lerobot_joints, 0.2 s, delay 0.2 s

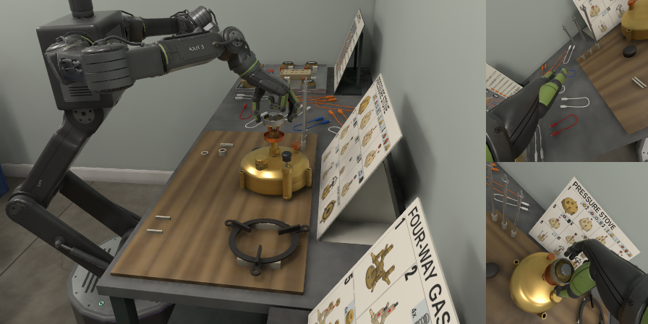R joints 104 58 -102 100 70 -63 50, 560 -287 199, 0 0 -100, 100 -3 0, 68, tips 15 5 124, 24 88 125, 7 88 125, -10 41 61, -22 39 55. L joints 79 49 -71 126 60 -87 62, 440 140 185, -4 1 -100, -98 20 4, 30, tips 55 -104 74, 27 -144 97, 5 -153 102, -18 -145 97, -40 -123 85. Torso joints 379. Base. Camera 492 -1297 601, -2 89 -46, 100 -1 -5
{"right_j1.pos": 104.2, "right_j2.pos": 58.0, "right_j3.pos": -101.9, "right_j4.pos": 100.4, "right_j5.pos": 69.7, "right_j6.pos": -62.6, "right_j7.pos": 50.1, "right_grip.pos": 70, "right_thumb_x.pos": 14.8, "right_thumb_y.pos": 5.0, "right_thumb_z.pos": 124.3, "right_index_x.pos": 23.6, "right_index_y.pos": 87.7, "right_index_z.pos": 125.5, "right_middle_x.pos": 6.8, "right_middle_y.pos": 87.5, "right_middle_z.pos": 125.1, "right_ring_x.pos": -9.7, "right_ring_y.pos": 41.1, "right_ring_z.pos": 60.8, "right_little_x.pos": -21.8, "right_little_y.pos": 39.4, "right_little_z.pos": 55.5, "left_j1.pos": 79.2, "left_j2.pos": 49.2, "left_j3.pos": -71.3, "left_j4.pos": 126.4, "left_j5.pos": 59.5, "left_j6.pos": -86.7, "left_j7.pos": 62.2, "left_grip.pos": 31, "left_thumb_x.pos": 55.3, "left_thumb_y.pos": -103.8, "left_thumb_z.pos": 74.3, "left_index_x.pos": 26.9, "left_index_y.pos": -143.6, "left_index_z.pos": 96.7, "left_middle_x.pos": 4.5, "left_middle_y.pos": -153.3, "left_middle_z.pos": 102.3, "left_ring_x.pos": -17.5, "left_ring_y.pos": -145.1, "left_ring_z.pos": 97.4, "left_little_x.pos": -40.1, "left_little_y.pos": -122.6, "left_little_z.pos": 84.6, "t1.pos": 379.0, "forward.pos": 0.0, "left.pos": 0.0, "turn_left.pos": 0.0}

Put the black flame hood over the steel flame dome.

{"right_j1.pos": 105.9, "right_j2.pos": 57.4, "right_j3.pos": -100.5, "right_j4.pos": 100.2, "right_j5.pos": 71.5, "right_j6.pos": -65.2, "right_j7.pos": 49.5, "right_grip.pos": 70, "right_thumb_x.pos": 14.8, "right_thumb_y.pos": 6.0, "right_thumb_z.pos": 124.3, "right_index_x.pos": 23.5, "right_index_y.pos": 87.6, "right_index_z.pos": 125.5, "right_middle_x.pos": 6.7, "right_middle_y.pos": 87.7, "right_middle_z.pos": 125.1, "right_ring_x.pos": -9.6, "right_ring_y.pos": 39.5, "right_ring_z.pos": 64.6, "right_little_x.pos": -20.8, "right_little_y.pos": 39.4, "right_little_z.pos": 59.5, "left_j1.pos": 79.2, "left_j2.pos": 49.2, "left_j3.pos": -71.3, "left_j4.pos": 126.4, "left_j5.pos": 59.5, "left_j6.pos": -86.7, "left_j7.pos": 62.2, "left_grip.pos": 31, "left_thumb_x.pos": 55.0, "left_thumb_y.pos": -104.2, "left_thumb_z.pos": 74.4, "left_index_x.pos": 26.9, "left_index_y.pos": -142.9, "left_index_z.pos": 96.6, "left_middle_x.pos": 4.0, "left_middle_y.pos": -152.5, "left_middle_z.pos": 102.8, "left_ring_x.pos": -17.5, "left_ring_y.pos": -145.0, "left_ring_z.pos": 97.5, "left_little_x.pos": -40.1, "left_little_y.pos": -122.6, "left_little_z.pos": 84.6, "t1.pos": 379.0, "forward.pos": 0.0, "left.pos": 0.0, "turn_left.pos": 0.0}
